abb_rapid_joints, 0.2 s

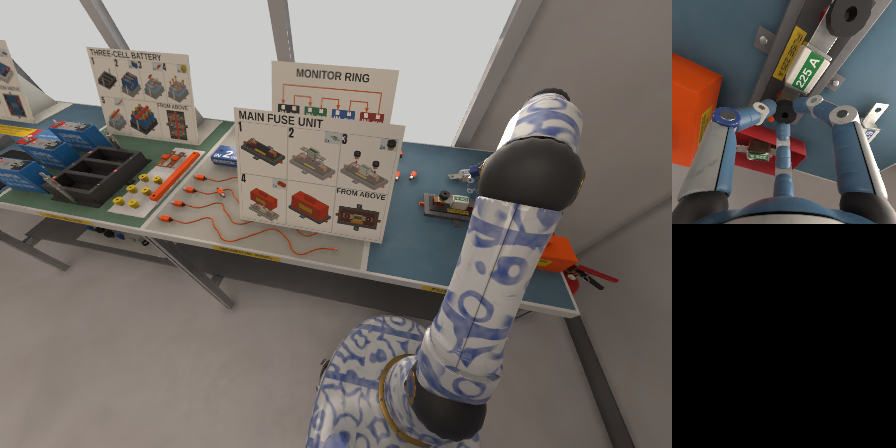R joints -2 31 -29 76 14 77 -24, 552 -149 64, -1 -1 -100, 100 -4 -1, 22, tips 0 -18 147, 19 9 146, -16 8 146. Torso joints 375. Base. Camera 13 166 542, 60 13 -79, 21 -98 0
MoveAbsJ [-2.2,31.3,-29.0,75.8,14.1,77.1,-24.2], vmax, fine, tool0;
g_MoveTo 22.1;
Set_thumb [0.0,-18.2,146.8];
Set_index [19.2,9.1,145.7];
Set_middle [-15.8,7.8,146.1];
Set_torso [375.2];
Set_base [0.0,0.0,0.0];

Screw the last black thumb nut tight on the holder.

MoveAbsJ [-5.6,32.4,-34.3,75.7,17.3,77.5,3.0], vmax, fine, tool0;
g_MoveTo 7.4;
Set_thumb [0.0,-6.0,141.4];
Set_index [8.3,6.3,140.8];
Set_middle [-3.6,1.4,139.3];
Set_base [0.2,0.0,0.0];
